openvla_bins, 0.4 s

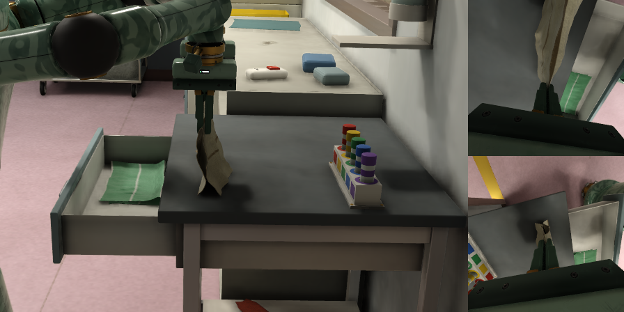R -54 -53 1251, -2 95 32, -100 -2 -3, 2. L -56 -120 1450, -2 94 33, -100 -1 -3, 2. Base. Camera 1258, 3 -95 -32

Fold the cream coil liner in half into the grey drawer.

54 122 138 127 127 128 1 54 122 138 128 126 128 1 128 128 128
